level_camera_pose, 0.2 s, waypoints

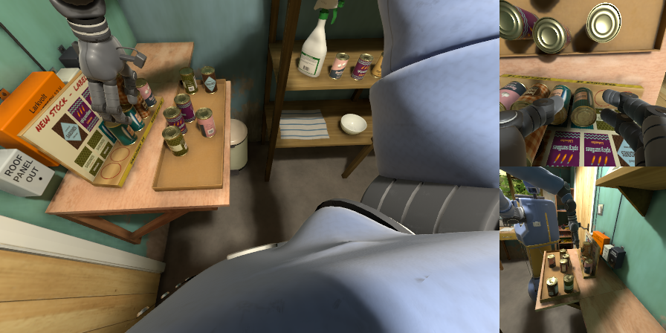R -333 345 410, -19 98 0, -5 -1 -100, 54, tips 0 -39 177, 15 37 178, -15 38 178. Base. Camera 500, 0 84 54, 100 0 0
R417586352481598500495499400054t500500500i500500500m500500500 B500500500

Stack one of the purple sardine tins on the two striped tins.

R422587355497600499526499404054i500499500 B500500499
